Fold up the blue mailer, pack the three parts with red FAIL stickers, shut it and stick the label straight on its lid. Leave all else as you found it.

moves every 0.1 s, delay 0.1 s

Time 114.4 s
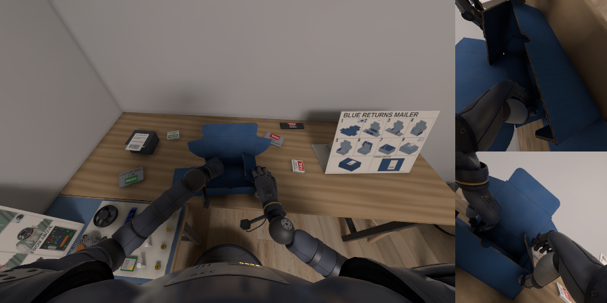C552 R528644324491580560487440579067t515506625i521587625m504587626r487588621l472590609e603620231 L482657345467576556409491458000t517458624i522445626m507448625r488452620l472450610e417628258 E499552

R494506507484491496500
R495506507484491496500i500496500l500498500
R496506506484491496500t501506500m500498500r500498500l500499500
R498506506484490495500l500498500
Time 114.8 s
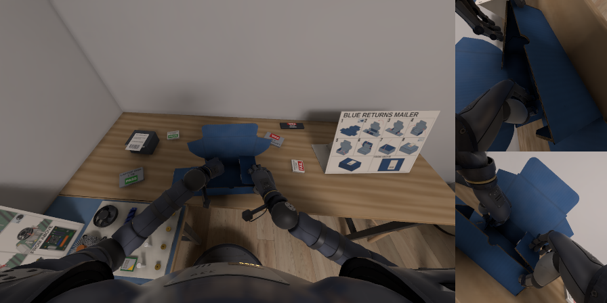C552 R526647325489592538474461588061t515508625i521583625m504585625r487582621l472583609e607617244 L482657345467576556409491458000t517458624i522445626m507448625r488452620l472450610e417628258 E499552

R499507505484490494500t501504500i500499500m500497500r500497500l500498500
R500508505485490494500t500503500l500498500e508485534
R501509504485490494500t500502500r500497501l500498500
R502508503489493496500t499501500
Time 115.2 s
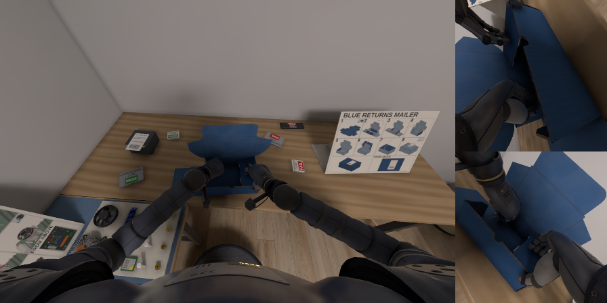C552 R525648326493598520460478589059t516509625i521583625m504583625r487581620l472581609e610612258 L482657345467576556409491459000t517457624i522445626m507448625r488452620l472450610e417628258 E499552

hold
Rt499500500
hold
R503504502498500500500i500501500
